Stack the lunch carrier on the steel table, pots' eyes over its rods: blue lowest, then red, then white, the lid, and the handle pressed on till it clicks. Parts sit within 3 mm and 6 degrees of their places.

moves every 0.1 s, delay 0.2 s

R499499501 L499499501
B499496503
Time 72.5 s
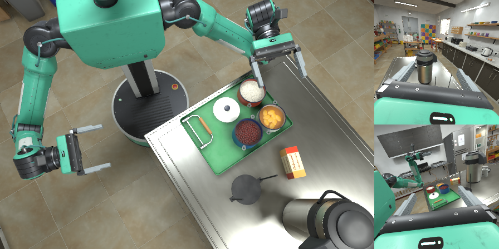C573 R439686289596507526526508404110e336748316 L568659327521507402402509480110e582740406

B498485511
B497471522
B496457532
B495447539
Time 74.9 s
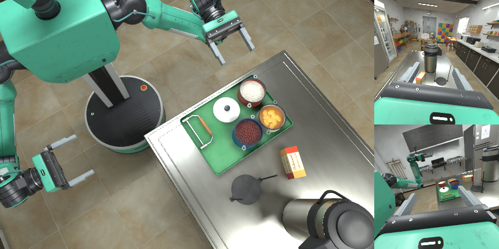C573 R424686283586507550549508413110e317748282 L540667348544513411410508457068e528745432

L508549474508502505478
L508549474508502505500
L507549474507501505500
L508550474508501505500
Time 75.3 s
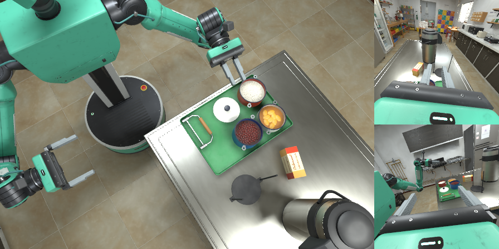C573 R424686283586507550549508413110e318748282 L544688336541526412409506460025e522753433

L508549474508501505500
L508549475508501505500
L507550475507501505500e490511491
L507550475507502505500e490511489
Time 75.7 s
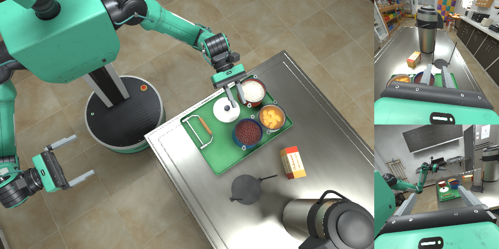C573 R424686282586507550549508413110e317748282 L548710325537539416408504462025e517757433

L507549475508502505500
L507549477508501505500
L506547479507501505500
L504537485505501504500
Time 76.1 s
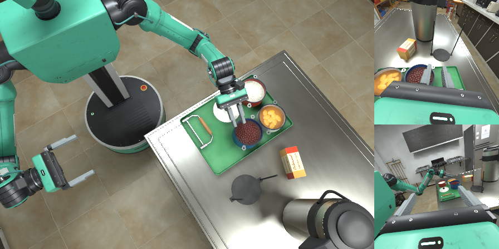C573 R424686282586507550549508413110e317748282 L551732314532551420407501464025e514761428

L503525491504501502500
L501513496
hold
hold
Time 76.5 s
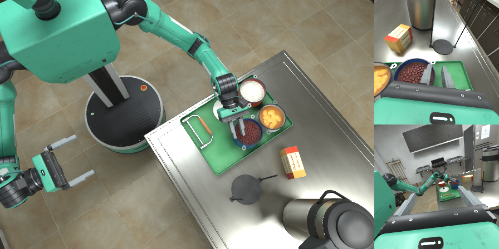C573 R424686282586507550549508413110e317748282 L553744309528557423406500465025e513762426

hold
hold
hold
L499498502
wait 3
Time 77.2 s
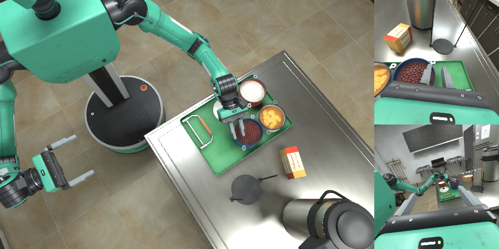C573 R424686282586507550549508413110e317748282 L553744309529557423406500465025e513762427

L499506500500500501500
L500514500
L500520500
L499520500
L499516500
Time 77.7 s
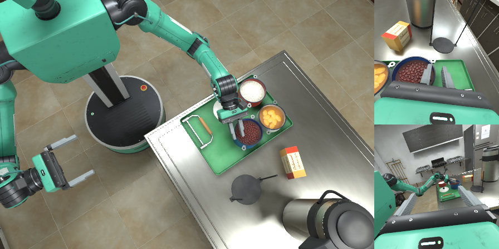C573 R424686282586507550549508413110e317748282 L553748309528557423406499465025e511764428

L499511500
L499506501
hold
hold
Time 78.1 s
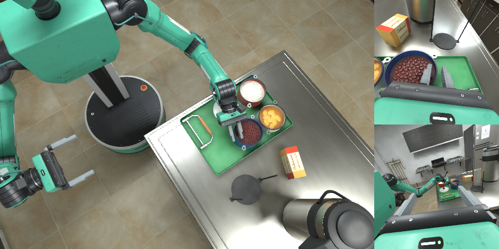C573 R424686282586507550549508413110e317748282 L553755309528557423406499465025e509765429

L499498501500499500474
hold
hold
hold
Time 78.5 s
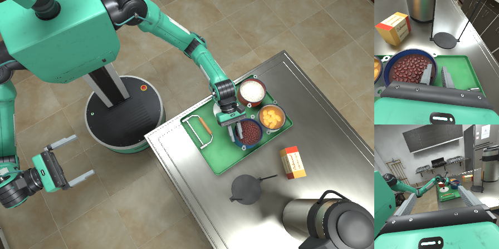C573 R424686282586507550549508413110e317748282 L553755309529557423407499464005e509766429

hold
L500499500500500500500
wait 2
L499499501
L499497501
L499489501e502499494
L499477501
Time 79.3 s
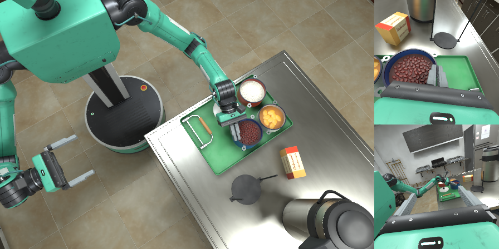C573 R424686282586507550549508413110e317748282 L553755309528557423407498464005e509766429

L499464501
L499458501
L499463501
L499472501
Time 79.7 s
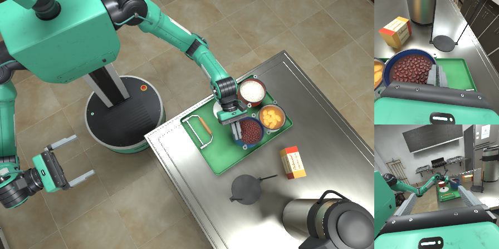C573 R424686282586507550549508413110e317748282 L553745309528558423407498464005e513762425

L499484501
hold
hold
hold
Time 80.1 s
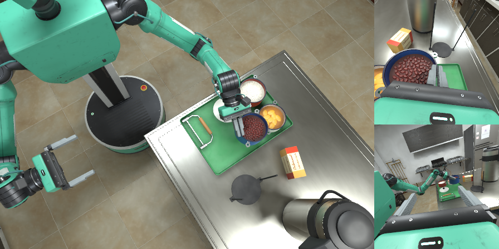C573 R424686282586507550549508413110e317748282 L553736309528558423407498465005e516759423

hold
L498486498500504498500
L497472494500507498500
L497459485500511498500e519479474
L495454476500513498500
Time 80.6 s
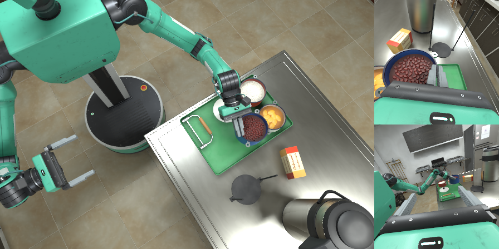C573 R424686283586507550549508413110e317748282 L553733308525557422405498468005e519757421

L494451468500515498500
L494452465500515498500
L495455463500515499500e512468450
L494458460500515499500
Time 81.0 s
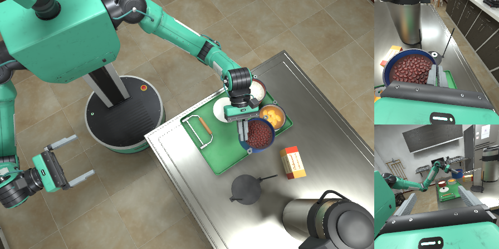C573 R424686282586507550549508413110e317748283 L551715296510557419401499487005e528744404

L493462456500515498500
L494466454499515498500
L494476453499514498500
L494486453499514499500
